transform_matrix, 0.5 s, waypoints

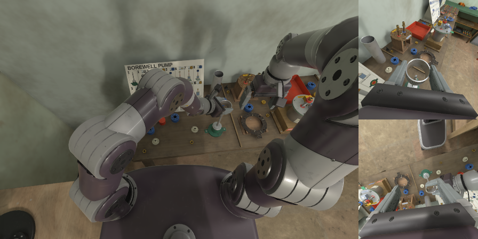R 341 -281 436, 0 0 -100, 0 100 0, 94. L 453 -227 271, 39 -75 -54, -89 -46 -1, 58. Base. Head -1 60. Camera 8 -3 917, 50 -1 -87, -2 -100 0
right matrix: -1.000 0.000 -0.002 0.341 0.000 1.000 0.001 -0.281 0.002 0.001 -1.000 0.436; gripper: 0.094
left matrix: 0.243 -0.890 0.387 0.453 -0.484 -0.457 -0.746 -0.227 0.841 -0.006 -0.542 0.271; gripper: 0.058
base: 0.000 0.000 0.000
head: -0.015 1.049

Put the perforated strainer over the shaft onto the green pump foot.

right matrix: -1.000 0.000 -0.001 0.341 0.000 1.000 0.000 -0.281 0.001 0.000 -1.000 0.436
left matrix: 0.245 -0.890 0.384 0.451 -0.485 -0.455 -0.747 -0.227 0.839 -0.003 -0.544 0.115; gripper: 0.053
